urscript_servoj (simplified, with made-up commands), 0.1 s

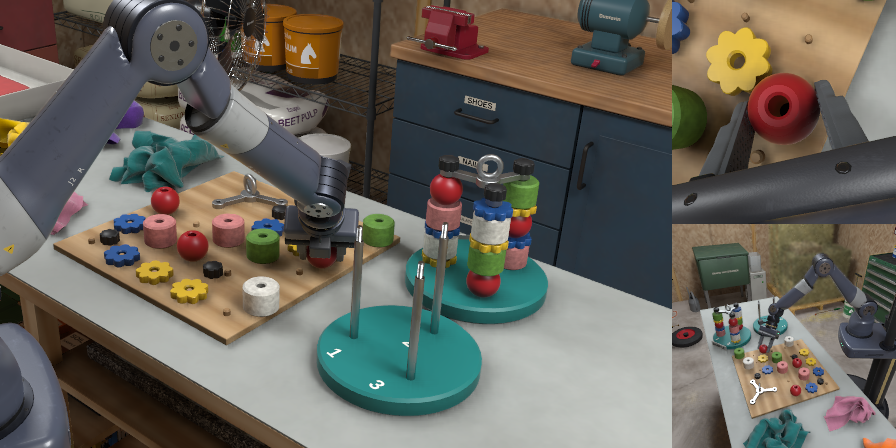R joints -7 53 78 53 37 -93, 632 177 37, 30 52 -80, 87 -50 0, 49. Torso joints 521. Base. Camera 49 -909 719, 43 78 -45, 88 -47 4
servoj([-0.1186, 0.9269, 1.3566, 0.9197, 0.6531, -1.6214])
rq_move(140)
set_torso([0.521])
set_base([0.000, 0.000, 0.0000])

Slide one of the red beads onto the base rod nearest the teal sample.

servoj([-0.1131, 0.8768, 1.3512, 0.8654, 0.6936, -1.5604])
rq_move(163)
